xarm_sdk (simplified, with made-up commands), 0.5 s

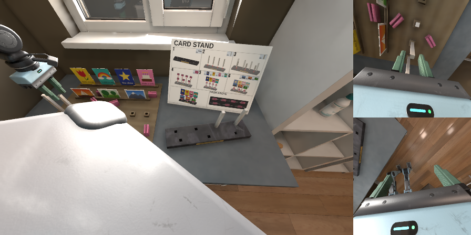R 375 -270 287, 1 1 -100, -1 -100 -1, 110. L 178 666 140, 0 0 -100, -81 -58 0, 34. Base. Head 38 54. Camera 191 45 481, 46 36 -81, 61 -79 0
right.set_servo_cartesian([375.3, -270.3, 286.8, -179.5, -0.4, -0.6])
right.set_gripper_position(850)
left.set_servo_cartesian([177.8, 666.4, 139.5, -180.0, -0.3, -54.3])
left.set_gripper_position(265)
base.move(0.0, 0.0, 0.0)
head.move(37.9, 53.9)

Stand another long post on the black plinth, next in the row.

right.set_servo_cartesian([375.0, -270.4, 286.8, -179.5, -0.4, -0.6])
left.set_servo_cartesian([177.9, 666.4, 110.9, -179.9, -0.3, -54.3])
base.move(-0.1, -0.1, 0.0)
